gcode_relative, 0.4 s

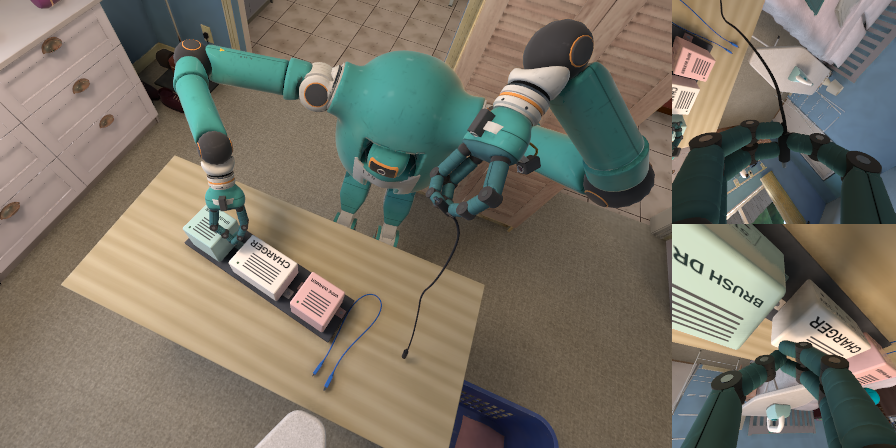R 480 -326 969, 46 21 -86, -42 91 -1, 0, tips 0 -6 144, 12 2 146, -12 2 146. L 507 83 1371, 76 -27 -59, 64 40 66, 4, tips 0 11 129, 12 -9 131, -12 -11 131. Base. Camera 774 -21 1752, -47 -8 -88, -29 95 7

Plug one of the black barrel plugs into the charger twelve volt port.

T2 G91 G1 X50.4 Y-2.2 Z5.9 A1.3 B-0.9 C0.6 S0.0
